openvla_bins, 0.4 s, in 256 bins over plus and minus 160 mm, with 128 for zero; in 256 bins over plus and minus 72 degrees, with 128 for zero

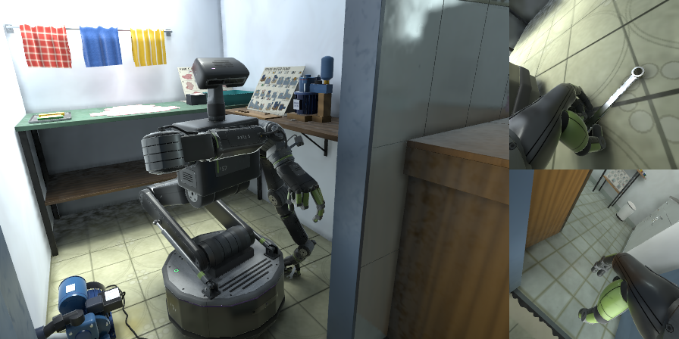R 134 114 833, 4 95 31, 69 20 -70, 71, tips 14 4 124, 23 90 125, 6 90 125, -9 40 66, -21 39 60. L 192 548 1596, 9 96 27, 77 10 -63, 16, tips 17 -25 107, 17 -69 107, 6 -44 74, -10 -40 67, -21 -39 60. Base. Camera 1027, -3 -95 -32

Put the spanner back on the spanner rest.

128 128 128 128 128 128 190 128 128 128 128 128 128 128 128 128 128 128 128 128 128 128 128 128 128 128 128 128 25 128 128 128 128 130 128 128 128 128 128 128 128 128 128 128 128 128 128
